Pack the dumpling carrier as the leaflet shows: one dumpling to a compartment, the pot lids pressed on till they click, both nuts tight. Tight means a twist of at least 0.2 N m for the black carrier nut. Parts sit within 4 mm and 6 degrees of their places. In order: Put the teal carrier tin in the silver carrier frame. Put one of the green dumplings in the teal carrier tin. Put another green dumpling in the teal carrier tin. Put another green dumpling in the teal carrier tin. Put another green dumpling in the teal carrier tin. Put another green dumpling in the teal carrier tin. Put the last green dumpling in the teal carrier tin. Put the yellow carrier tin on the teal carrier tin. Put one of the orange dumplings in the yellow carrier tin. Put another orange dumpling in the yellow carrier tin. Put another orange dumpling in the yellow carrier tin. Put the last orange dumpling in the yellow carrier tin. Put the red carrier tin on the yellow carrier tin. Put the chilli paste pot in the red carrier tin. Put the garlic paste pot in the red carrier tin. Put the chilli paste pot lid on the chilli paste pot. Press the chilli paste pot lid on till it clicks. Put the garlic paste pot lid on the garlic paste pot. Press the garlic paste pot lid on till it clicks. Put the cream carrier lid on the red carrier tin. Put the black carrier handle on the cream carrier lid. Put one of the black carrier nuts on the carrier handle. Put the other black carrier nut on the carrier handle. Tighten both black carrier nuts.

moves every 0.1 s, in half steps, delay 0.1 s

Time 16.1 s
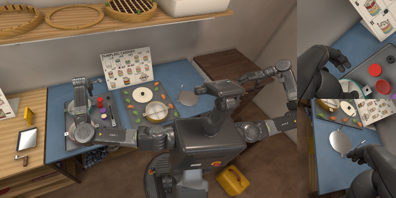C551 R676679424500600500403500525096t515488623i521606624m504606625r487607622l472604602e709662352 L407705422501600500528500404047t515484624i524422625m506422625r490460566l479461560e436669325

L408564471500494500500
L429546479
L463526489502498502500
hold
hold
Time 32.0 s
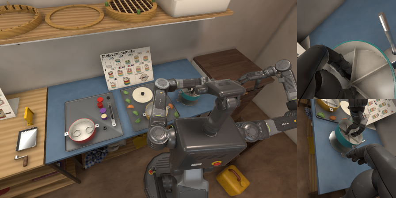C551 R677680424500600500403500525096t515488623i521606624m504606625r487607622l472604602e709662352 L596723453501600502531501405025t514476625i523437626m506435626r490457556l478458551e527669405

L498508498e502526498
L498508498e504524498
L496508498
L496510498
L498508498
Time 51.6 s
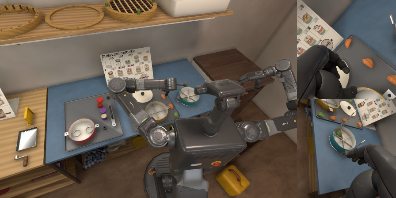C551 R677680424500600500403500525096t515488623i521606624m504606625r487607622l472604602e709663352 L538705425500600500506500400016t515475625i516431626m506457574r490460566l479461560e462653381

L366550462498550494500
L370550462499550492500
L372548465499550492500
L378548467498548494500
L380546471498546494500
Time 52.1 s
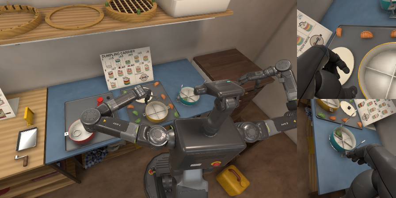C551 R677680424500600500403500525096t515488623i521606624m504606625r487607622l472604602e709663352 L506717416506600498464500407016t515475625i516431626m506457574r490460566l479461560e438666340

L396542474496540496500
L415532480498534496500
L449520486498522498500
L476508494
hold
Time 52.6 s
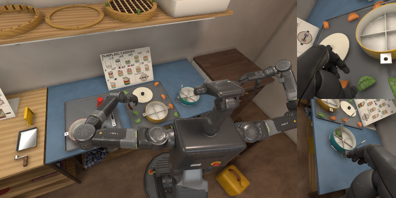C551 R676680424500600500403500525096t515488623i521606624m504606625r487607622l472604602e709663352 L483727410509599494438501422016t515475625i516431626m506457574r490460566l479461560e436669323

L502500500500502500500
hold
hold
L506512498492500493500t500503500i500497500
L514528497485500485500t500507500i500493500
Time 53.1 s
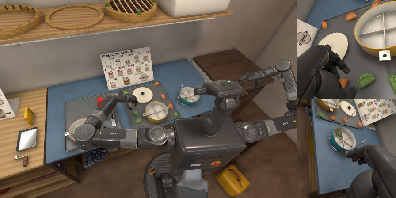C551 R677680424500600500403500525096t515488623i521606624m504606625r487607622l472604602e709663352 L483727409509599494437501423016t515475625i516431626m506457574r490460566l479461560e436669323

L522544496482500479500
L522550498484500479500
L516552497487500485500
L506546498493500491500e500500522
L502536498
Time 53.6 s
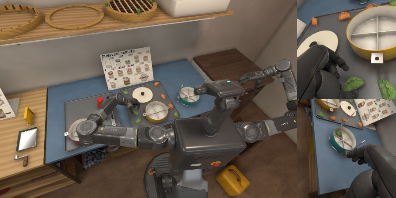C551 R676680424500600500403500525096t515488623i521606624m504606625r487607622l472604602e709663352 L488737408523596481437500423026t515482625i516424626m506457574r490460566l479461560e436670330

L500524500
L500514500
hold
hold
hold
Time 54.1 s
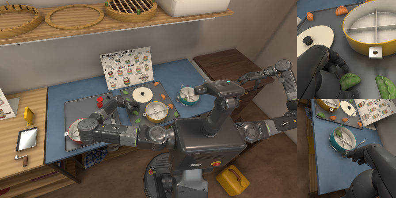C551 R676680424500600500403500525096t515488623i521606624m504606625r487607622l472604602e709662352 L488743408524595480437500423026t515482625i516424626m506457574r490460566l479461560e437670332

hold
hold
L500500502
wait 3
Lt500493500i500506500
hold
Li500506500
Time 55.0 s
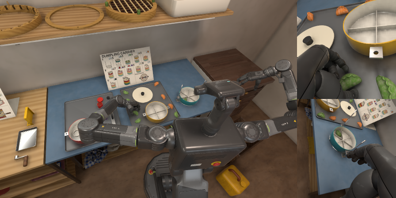C551 R676680424500600500403500525096t515488623i521606624m504606625r487607622l472604602e709662352 L488743408524595480437500423022t516479625i516427626m506457574r490460566l479461560e437670332

Lt499495500i499506500
Lt499495500i499506500
Lt500495500i500506500
L500500500t500498499i500503499
Lt500497499i501504499m500500499r500500499l500500499
Lm500500498r500499498l500500498
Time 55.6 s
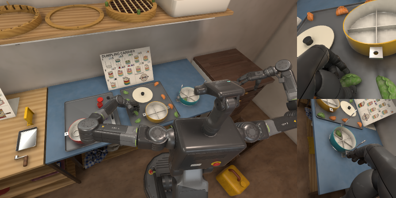C551 R677680424500600500403500525096t515488623i521606624m504606625r487607622l472604602e709662352 L488743408524595480437500423013t515473625i515434626m506457574r490460566l479461560e437670332

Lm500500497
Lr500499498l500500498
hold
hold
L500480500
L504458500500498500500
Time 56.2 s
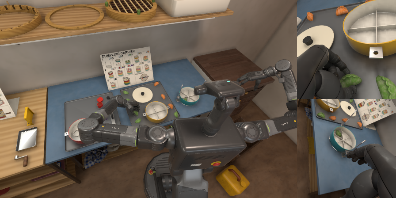C551 R676680424500600500403500525096t515488623i521606624m504606625r487607622l472604602e709662352 L488743408524595480437500423013t515473625i516435626m506457571r490459563l479461557e437670332

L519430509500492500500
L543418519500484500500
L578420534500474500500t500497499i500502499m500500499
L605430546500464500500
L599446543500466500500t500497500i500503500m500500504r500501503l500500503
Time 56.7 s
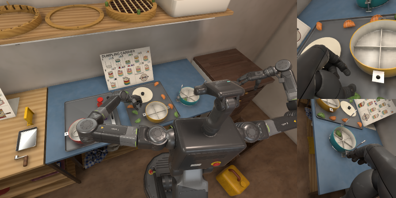C551 R676679424500600500403500525096t515488623i521606624m504606625r487607622l472604602e709662352 L496728412526595483445500417008t515470624i516437625m506457571r490459563l479461557e437668332

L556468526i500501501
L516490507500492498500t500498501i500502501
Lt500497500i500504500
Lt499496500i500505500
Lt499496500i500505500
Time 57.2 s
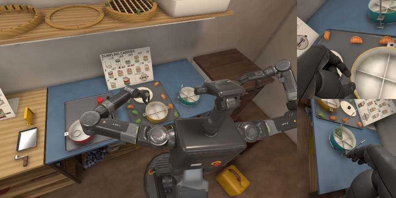C551 R677680424500600500403500525096t515488623i521606624m504606625r487607622l472604602e709662352 L509721418528595487458500409003t515467624i516441626m506457574r490460566l479461560e438667340

Lt500496500i501505500
Lt500496500i501505500
L486502497500504500500t500505500i499493500
L459508489500512500500t500512500i498486499
L427516479500520500500t500517500i498481499
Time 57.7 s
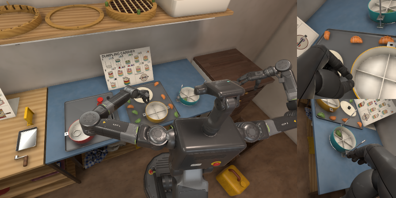C551 R677680424500600500403500525096t515488623i521606624m504606625r487607622l472604602e709662352 L509721417528595487457500410000t515462624i517446626m506457575r490460566l479461560e438667340

L398524470500528500500t500516500i499484500
L392526468500530500500t500510500i500490500
L408522473500526500500
L437514483500520500500
L471508492
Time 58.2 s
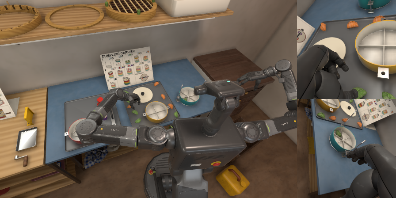C551 R676679424500600500403500525096t515488623i521606624m504606625r487607622l472604602e709662352 L487726411525595482440501420026t515482624i515425625m506457575r490460566l479461560e436669329

hold
L500500500
hold
L500500500
L508518501500490502500
L518540499500480500500
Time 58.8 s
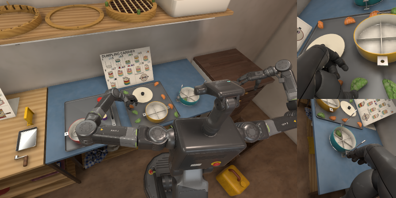C551 R676680424500600500403500525096t515488623i521606624m504606625r487607622l472604602e709662352 L483727410524595480437500423027t515482624i515424625m506457575r490460566l479461560e436669328

L520558499500478500500
L516562499500482500500
L510556501500490500500
L504542500
L500522500
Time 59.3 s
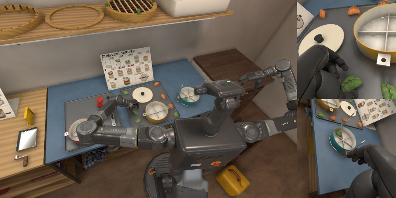C551 R676680424500600500403500525096t515488623i521606624m504606625r487607622l472604602e709662352 L487740410526595483448500415027t515482624i515424625m506457575r490460566l479461560e436671329

L498508500
hold
hold
hold
Lt500495500i500504500
hold
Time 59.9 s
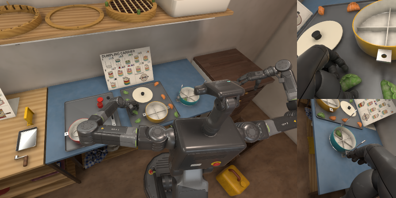C551 R676680424500600500403500525096t515488623i521606624m504606625r487607622l472604602e709662352 L487743410527595484448500415027t515482624i515424625m506457575r490460566l479461560e436671330

Lt500495500i500504500
Lt500496500i500504500
Lt500496500i500504500
Lt500496500i500504500
Lt500496500i500504500
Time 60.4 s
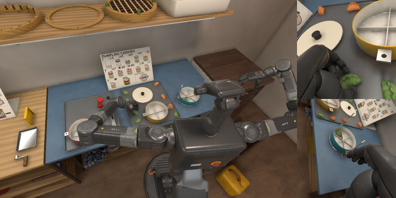C551 R676680424500600500403500525096t515488623i521606624m504606625r487607622l472604602e709662352 L487743410527595484448500415016t515475624i515431625m506457575r490460566l479461560e436671330

Lt500496500i500504500
Lt500499500i500504500
Lt500498499i500502499m500500499l500500499
Lm500500497r500500498l500500498
Lt500495499i500503499
Lm500500497r500499498l501500498
Lt500496500r499499498
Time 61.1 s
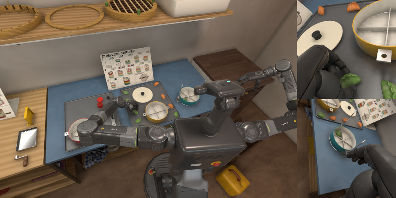C551 R676680424500600500403500525096t515488623i521606624m504606625r487607622l472604602e709662352 L487743410527595484448500415013t515473624i515434625m507457572r491460564l478461558e436671330

hold
L500496500
L500482500
L502462500
L517436509500494500500
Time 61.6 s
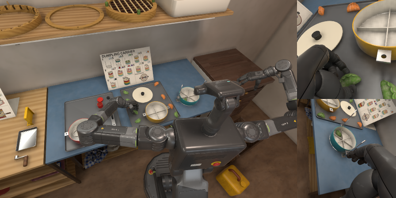C551 R676680424500600500403500525096t515488623i521606624m504606625r487607622l472604602e709662352 L487742410527595484448500415012t515472625i515434625m507457571r490459563l479461557e436671329

L541420517500486500500
L576418532500476500500
L603428544500468500500e506480561
L621434551500464500500e514474589
L623436551500462500500e521472602
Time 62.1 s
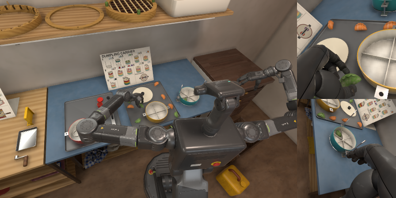C551 R676679423500600500403500525096t515488623i521606624m504606625r487607622l472604602e709662352 L500725415528595488461500408012t515472625i515434625m507457570r490459563l479461557e437669333

L625436551500460500500
L623436551500460498500
L623436551500460498500
L621436551500460498500e586452635
L623436551502460500500
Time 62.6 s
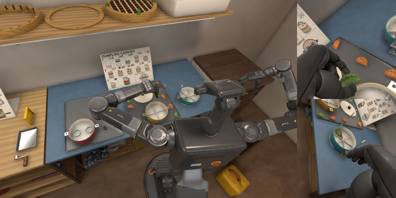C551 R677680424500600500403500525096t515488623i521606624m504606625r487607622l472604602e709662352 L531710428530595497492499400012t515472625i515434625m507457570r490459563l479461557e446661363

L623436549502460500500
L623436549500460498500
L621434549500460498500e644442589
L621436549500462500500e653440571
L623434549502462500500
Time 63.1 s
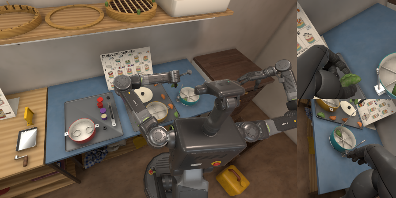C551 R677680424500600500403500525096t515488623i521606624m504606625r487607622l472604602e709662352 L561694442530595507525499403012t515472625i515434625m507457570r490459563l479461557e476649391

L623436547500462500500
L623436547502462500500
L619450547502462500500e678472507
L615462547502462500500
L596508537502470498500
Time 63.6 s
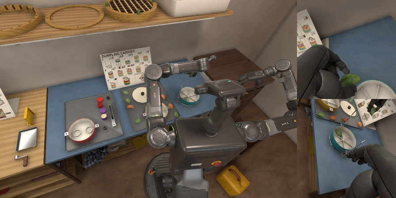C551 R677680424500600500403500525096t515488623i521606624m504606625r487607622l472604602e709662352 L591680455526595516554500416012t515472625i515434625m507457570r490459563l479461557e517639400

L568570525502478498500
Re498500500 L535622517502488500500e555586512
L511642509e523604520
L498644502e503614520
L496644498e501614514
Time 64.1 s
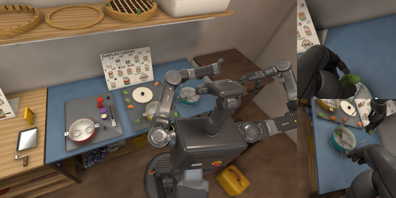C551 R677680424500600500403500525096t515488623i521606624m504606625r487607622l472604602e709662352 L606697461522595520568500426011t515472625i515434625m507457570r490459563l479461557e539652401

L498628496e502606504
L500602496e508586499
L500562496e504554494
hold
L496502498
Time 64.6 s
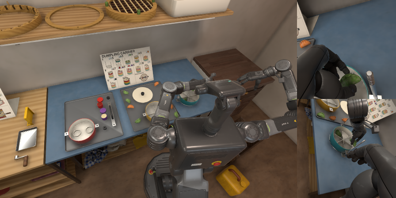C551 R677680424500600500403500525096t515488623i521606624m504606625r487607622l472604602e709662352 L606726461522595521568500426011t515472625i515434625m507457570r490459563l479461557e539674403

hold
hold
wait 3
L496496496
hold
hold
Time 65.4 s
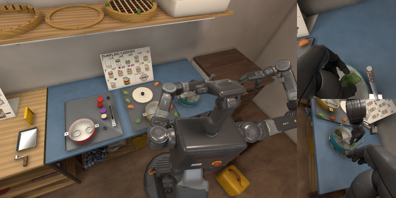C551 R677680424500600500403500525096t515488623i521606624m504606625r487607622l472604602e709662352 L606726461522595521568500426011t515472625i515434625m507457570r490459563l479461557e538675402

hold
L500516500500512498500
L500538502500524498500
L498554502500524500500e478548498
L498552500500516500500
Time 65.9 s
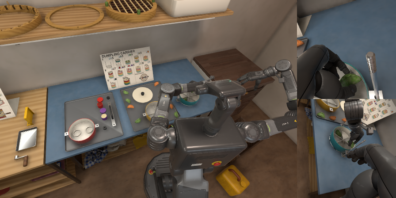C551 R677680424500600500403500525096t515488623i521606624m504606625r487607622l472604602e709662352 L606731461525595519560500420011t515472625i515434625m507457570r490459563l479461557e536677403

L498542498
L498528498e503528492
L498514498
hold
L498498498
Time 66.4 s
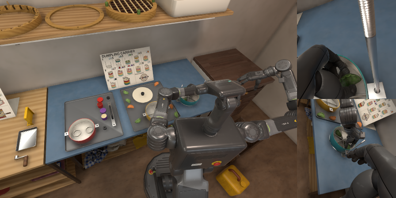C551 R677680424500600500403500525096t515488623i521606624m504606625r487607622l472604602e709662352 L606739461525595517556500417011t515472625i515434625m507457570r490459563l479461557e535686402

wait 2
Lt499499500i500501500
Lt501500500i500501500
Lt500501500i500499500
Lt500502500i500498500
hold
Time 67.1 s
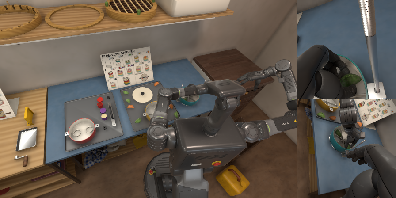C551 R677680424500600500403500525096t515488623i521606624m504606625r487607622l472604602e709662352 L606740461525595517556500417013t516472625i515433625m507457570r490459563l479461557e535686402

Li500499500
L498498498i500501500
Lt500502500i500501500
hold
Lt500502500
hold
L498494498t500502500
L498478498
L498456498t500503500
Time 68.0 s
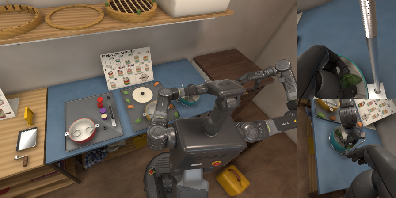C551 R677680424500600500403500525096t515488623i521606624m504606625r487607622l472604602e709662352 L606739461525595517556500417014t516474624i515433625m507457570r490459563l479461557e535686402

L498428498m500500501r500500501l500500501
L498406498t500501500i500499500m500500502r500500502l500500502
L498378498t500499500e499436508
L498362498m500500502r500500502e500410506
L496352498m500500502l500500501e500394502
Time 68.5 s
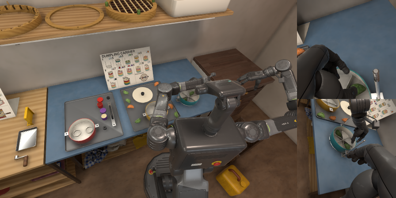C551 R677680424500600500403500525096t515488623i521606624m504606625r487607622l472604602e709662352 L606718461526595517556500417017t515476624i515432625m507457572r490459564l479461559e533677403

L488356495500504500500e492386497
L457376491500512502500e456412501
L417406488498522504500e409452505
L381462483496532504500e365498506
L363504482498538504500e340516494
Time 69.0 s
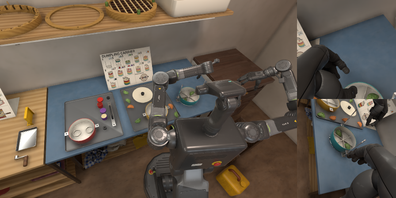C551 R677680424500600500403500525096t515488623i521606624m504606625r487607622l472604602e709662352 L596689460525596514548500412016t516475624i515431625m507457574r490459565l478461560e524655404

L355534479498540506500
L359542478498538506500
L361544476498538506500
L363542476498538506500e358536437
L359542478498540506500e365530424
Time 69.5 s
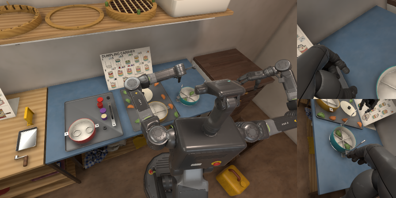C551 R677680424500600500403500525096t515488623i521606624m504606625r487607622l472604602e709662352 L562697454524597505517501402016t516475624i515431625m507457574r490459566l478461560e485662398

L359542478500540506500e378528415
L359540478500538506500e390526408
L361540476500538506500
L363540478500538506500
L359542478502540506500
